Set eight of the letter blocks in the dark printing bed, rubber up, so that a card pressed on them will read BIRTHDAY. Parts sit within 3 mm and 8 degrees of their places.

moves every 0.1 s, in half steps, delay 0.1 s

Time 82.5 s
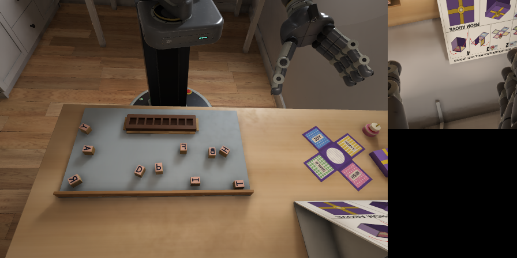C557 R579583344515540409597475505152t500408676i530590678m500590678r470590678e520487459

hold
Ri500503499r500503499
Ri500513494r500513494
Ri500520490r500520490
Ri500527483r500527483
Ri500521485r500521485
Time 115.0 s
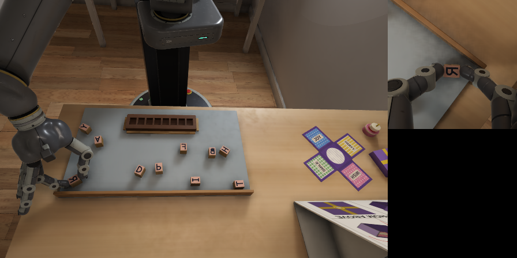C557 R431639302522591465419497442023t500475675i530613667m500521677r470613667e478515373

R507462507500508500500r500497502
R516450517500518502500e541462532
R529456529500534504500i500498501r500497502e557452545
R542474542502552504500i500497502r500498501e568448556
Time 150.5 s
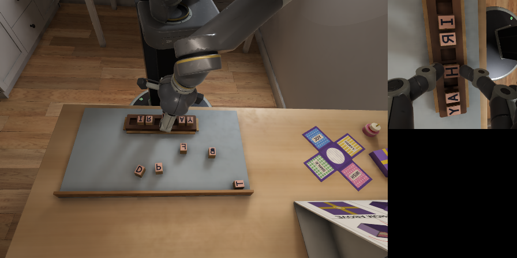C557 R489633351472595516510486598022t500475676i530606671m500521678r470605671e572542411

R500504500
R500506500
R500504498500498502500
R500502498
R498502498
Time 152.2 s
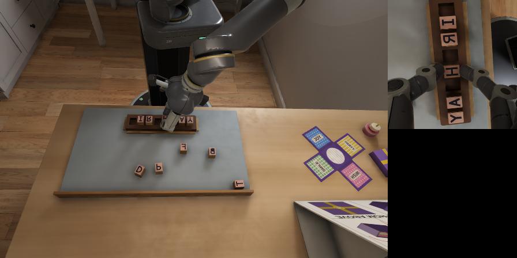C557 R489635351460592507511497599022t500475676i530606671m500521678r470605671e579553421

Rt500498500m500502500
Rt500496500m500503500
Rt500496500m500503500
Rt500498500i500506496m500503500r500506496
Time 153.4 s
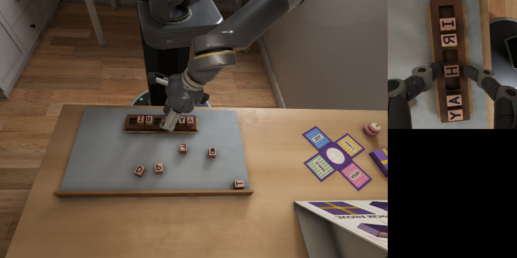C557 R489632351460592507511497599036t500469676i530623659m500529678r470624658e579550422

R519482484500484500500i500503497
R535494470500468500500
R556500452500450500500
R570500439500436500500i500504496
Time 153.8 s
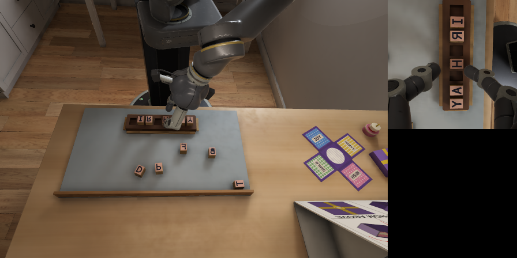C557 R493628348460592502498497600036t500469676i530622659m500529678r470624658e579547425

R574500434500430502500
R576500430498428500500
R576498430498428500500
R576498430498428500500
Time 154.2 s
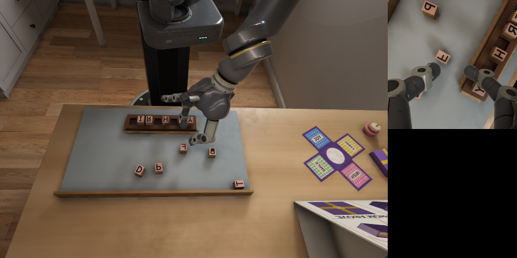C557 R509629333464591482448496586036t500469676i530622659m500529678r470624658e578541431

R576500430498428498500
R574500430498428498500
R573500428498428498500
R572498431498428498500
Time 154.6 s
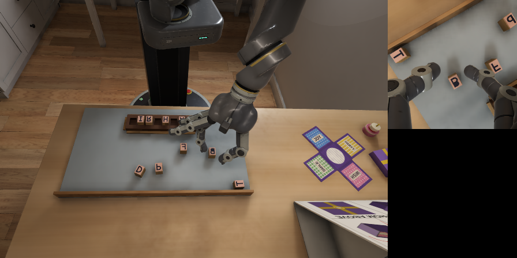C557 R526629317478591466411496546036t500469676i530622659m500529678r470624658e571529428

R562498438498438498500
R549498449498450498500
R531498469498468498500
R515500486498486496500
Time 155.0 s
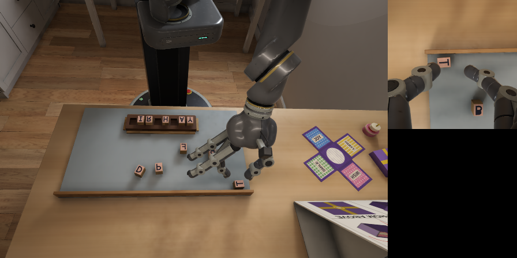C557 R541629303497591459400496498036t500469676i530622659m500529678r470624658e559518416

R504502496
R498504500
R498502500500500500500
hold
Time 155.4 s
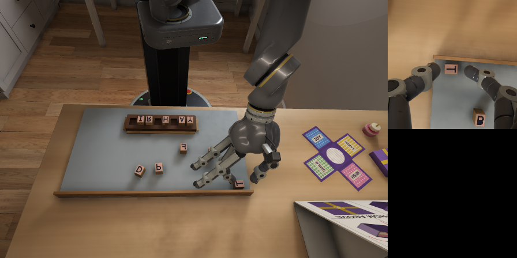C557 R542629302500591458400497494036t500469676i530622659m500529678r470624658e558517415

hold
hold
R500520500
R500538500
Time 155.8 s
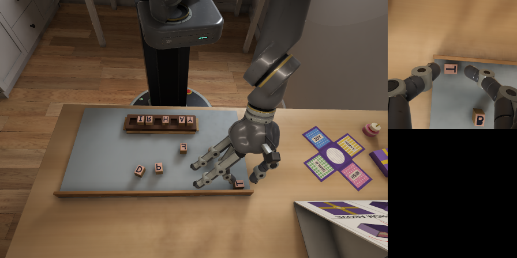C557 R542629302500591458400497494036t500469676i530622659m500529678r470624658e558517415

R500540500
R498530502t500504500i500503498m500496500
R500518502t500507500m500493500
R500510500t500503499i500500499m500495499r500499500
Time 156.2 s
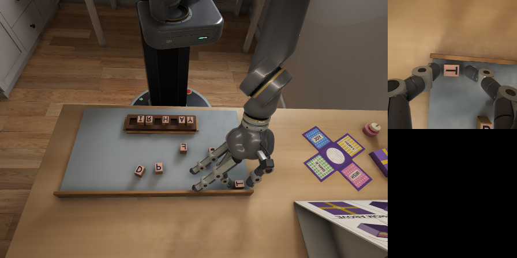C557 R542638302500591458400497494030t500472676i530623658m500525678r470624658e559520411

R500506500t500502500i500501499m500498500r500501499
Rt500504500m500496500
R500502500
Rt500504500m500496500
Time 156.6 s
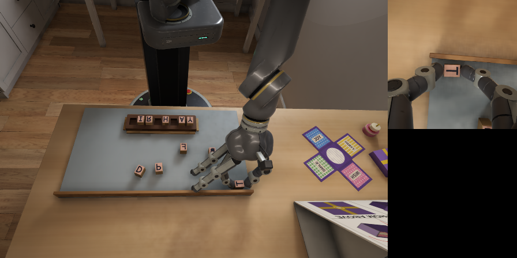C557 R542638302500591458400497494024t500475676i530625657m500522678r470622660e559520411

Rt500501500i500499501m500497499r500502498
Rt500502499i500493506m500494498r500498502
Rr500495504
Rt500504499i500492506m500493498r500495504
R500498500i500492506r500496503
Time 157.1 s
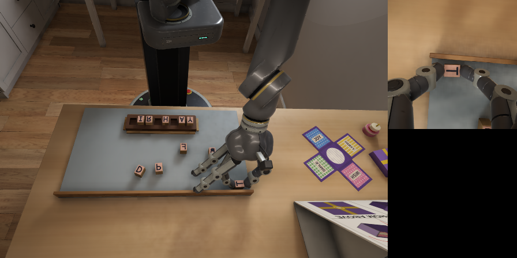C557 R542639302500591458400497494023t500476676i530619662m500521678r470617663e559521411

R500486500i500492506r500499501
R496472500500498500500i500492505
R485458512500490500500
R470452523502480502500i500496502r500501499
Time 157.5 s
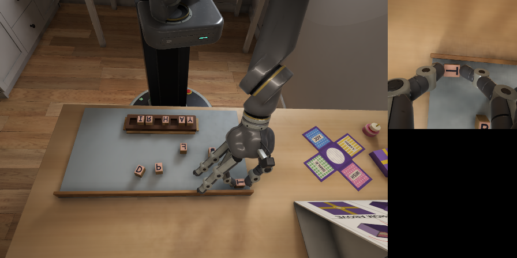C557 R542634302500591458400497492022t500476676i530609669m500521678r470614666e558519412

R450464539504466502500
R433482553504454504500
R422492560502448504500
R420496564503444506500
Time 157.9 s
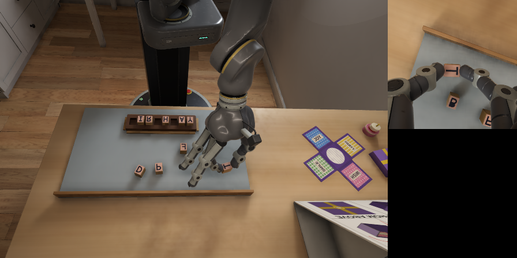C557 R530628312510592461407495464022t500476676i530606670m500521678r470611668e541503413

R418498566503442506500
R416500569505440506500e409466499
R413500571503438506500e424476501
R409502571503436508500
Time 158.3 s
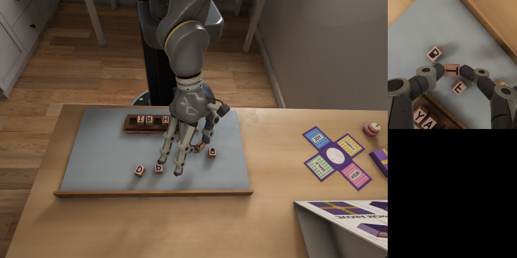C557 R512627327521593469432491427022t500476676i530606670m500521678r470611669e516491413

R407502574503436508500
R407502574501434508500
R412502569499438506500
R423504560501446506500
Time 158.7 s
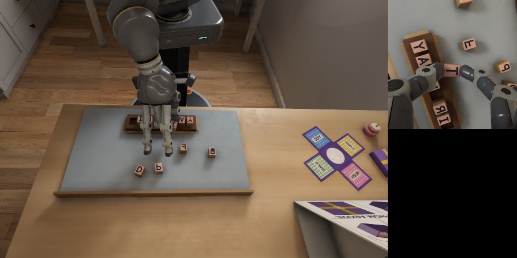C557 R492627343529594480476487404022t500476676i530606670m500521678r470611669e501487414

R442510546502460504500
R468518525502478502500
R487524509502492502500
R494522503
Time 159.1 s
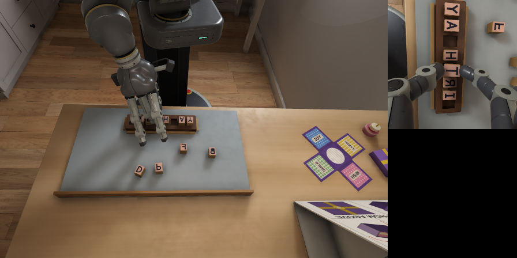C557 R482630352531594487501486401022t500476676i530606670m500521678r470611669e495487412

R498516500
R500508500500500502500
hold
R500498500
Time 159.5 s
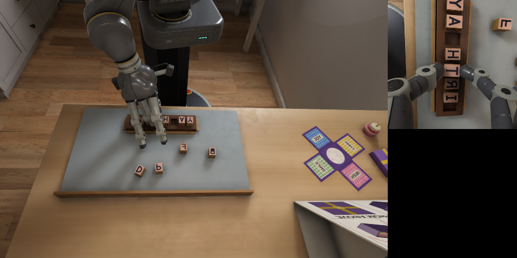C557 R481633352530595488502487401022t500476676i530606670m500521678r470611669e496489408

hold
hold
R500500498502498500500
R500502496504498500500
R500504496
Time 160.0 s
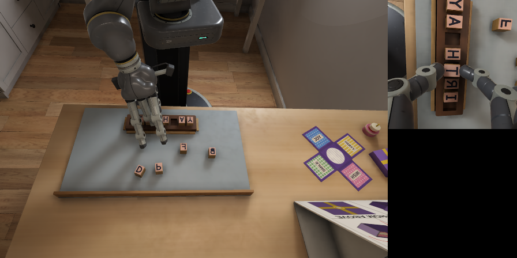C557 R481633352530595489502488401022t500476676i530606670m500521678r470611669e496489407

R500506498
hold
R502502502
R504500504
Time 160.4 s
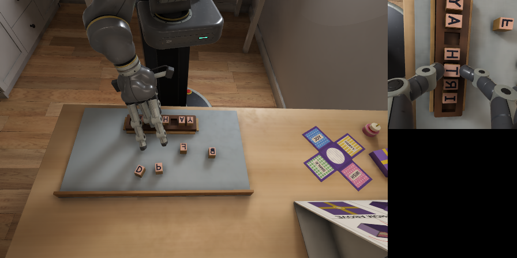C557 R481634352530595490503489401022t500476676i530606670m500521678r470611669e497490406

R502500504502500496500
R498504500507500491500
R496506496511500487500
R493508495513500485500
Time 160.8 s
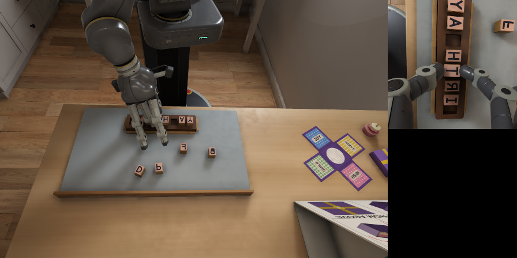C557 R482634352533594492502491400022t500476676i530606670m500521678r470611669e496491404

R493506495513500485500
R496504496
hold
hold
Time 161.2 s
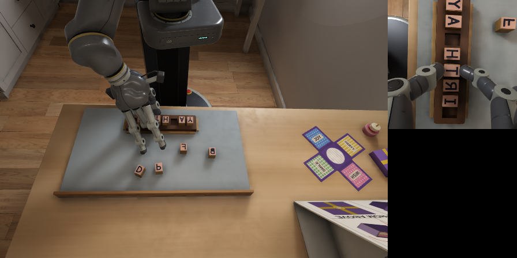C557 R481635351542591500502499400022t500476676i530606670m500521678r470611669e495495396

hold
Rt500503499m500497499r500502499
Rt500501500m500499500r500501500
Rt500499500m500501500
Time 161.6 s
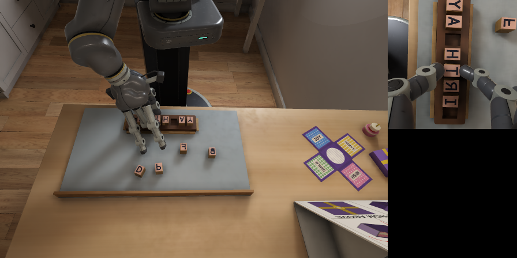C557 R481635351542591499502498400023t500476676i530606670m500521678r470611668e494495396

Rt500497500m500502500
Rt500496500m500503500
Rt500496500m500503500
Rt500498500i500507496m500503500r500506496
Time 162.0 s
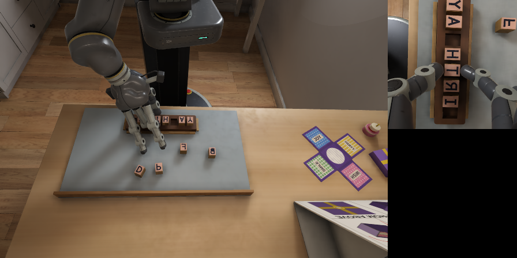C557 R481635351542591499502498400027t500473676i530606670m500524678r470610669e494495396

Ri500512492r500507494
R500496500t500498500i500513491m500503500r500511491
R500484500i500510492r500509492e507494511
R500472500i500507494r500507494
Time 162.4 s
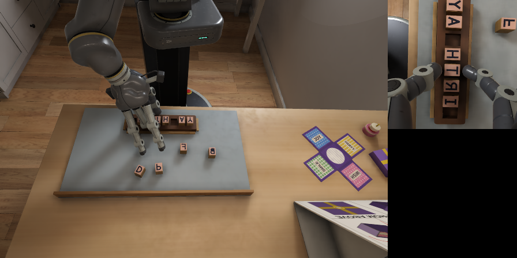C557 R481634351542591499502498400034t500471676i530619662m500527678r470619662e495494397

R500468500
R497472488500502500500r500502498
R493486467500510500500
R488496439500518500500i500501499r500501499
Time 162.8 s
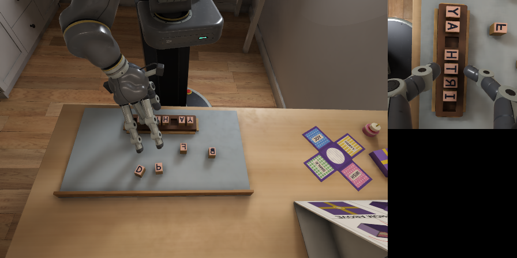C557 R480628349542591498500498400036t500469676i530624658m500528678r470624658e495493400

R483500411500524500500
R478500396500530502500
R477500388498532502500
R479500392496532500500e515540448
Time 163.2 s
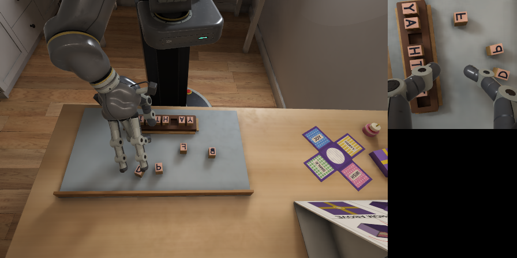C557 R477628332540591492483499401036t500469676i530624657m500528678r470624657e497498392

R481500405496528500500
R487502429498520502500
R492502461498512502500
R496502484
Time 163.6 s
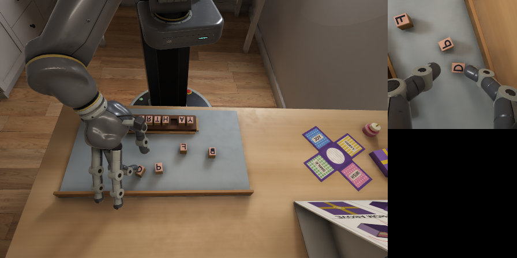C557 R473628312537592484464499407036t500469676i530625657m500528678r470625657e499506382

hold
R500502500
hold
hold
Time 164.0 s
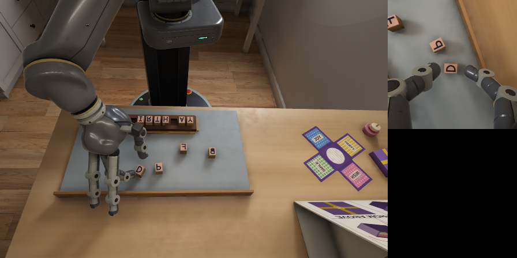C557 R472629309536592483462498407036t500469676i530625657m500528678r470625657e499506381

R500500500
hold
R500508500
R500526500
R500538500
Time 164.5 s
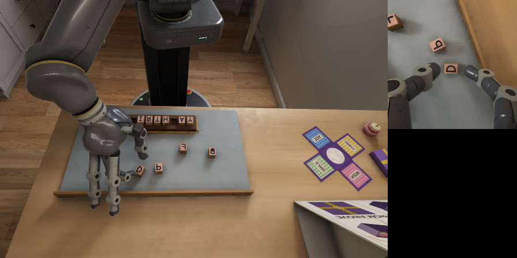C557 R472630309536592483462497407036t500469676i530625657m500528678r470625657e499507381

R500536500
R498526502t500506500m500494500
R498516502
R500510500t500506500m500494500
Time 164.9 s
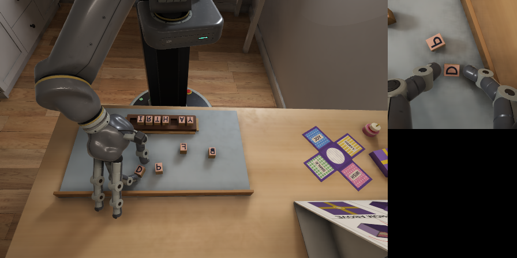C557 R472637310536592483462498407031t500472676i530625657m500526678r470625657e499510377

Rt500506500m500494500
R500502500t500503499i500499501m500496499r500499501
R500502500t500504498i500495505m500494497r500495504
Ri500493506r500493506
